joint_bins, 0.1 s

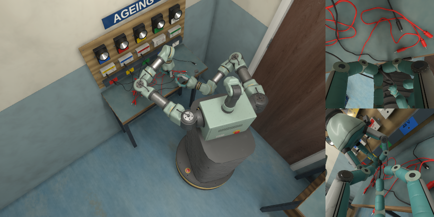R joints 85 9 -119 125 -2 -90 -57, 458 157 935, 68 73 0, 18 -16 -97, 22, tips 0 -19 147, 16 9 146, -16 10 146. L joints 88 40 -72 99 -140 135 -41, 508 214 928, 0 0 -100, 65 -76 -1, 8, tips 0 14 132, 9 -7 130, -8 -8 131. Torso joints 267. Base. Camera -443 448 2298, 44 -8 -89, -25 -97 -3

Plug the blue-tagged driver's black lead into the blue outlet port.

128 128 128 128 128 129 128 39 128 128 128 128 128 128 128 128 128 128 128 128 127 128 128 128 0 128 128 128 128 128 128 128 128 128 128 128 128 128
